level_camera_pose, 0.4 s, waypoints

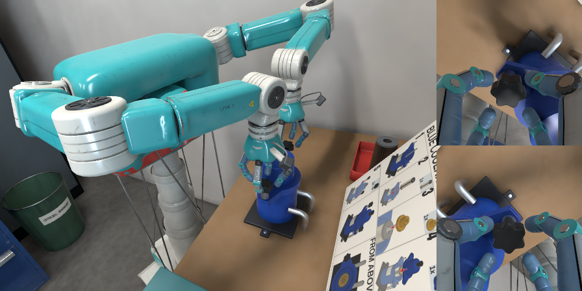R 60 404 458, 0 100 0, -91 0 40, 47, tips 0 -30 123, 30 0 123, 0 30 123, -30 0 123. L 146 403 611, 0 100 0, 80 0 -60, 47, tips 0 30 123, 30 0 123, 0 -30 123, -30 0 123. Base. Camera 596, -6 54 84, 99 12 0
R515601364500600500409500540047t500500500i500500500m500500500r500500500 L536601403500600500580500440047t500500500i500500500m500500500r500500500 B500500500

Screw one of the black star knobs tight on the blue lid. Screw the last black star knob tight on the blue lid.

R515604365500600500402500479047r501500500 L536602403500600500597500524048m500499500r499500500
